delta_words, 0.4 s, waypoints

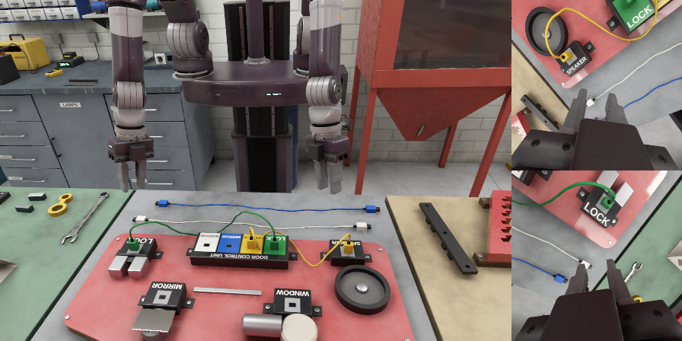R -333 452 690, -15 97 -18, -73 -23 -65, 32. L 156 453 652, 8 97 -22, -57 22 79, 32. Base. Camera 618, -2 52 85, 100 5 0

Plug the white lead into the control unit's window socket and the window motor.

R left 10 down 37 away 26 tipaway 14 ccw 15 tipleft 15 L right 45 down 38 away 15 tipaway 11 cw 14 tipright 18
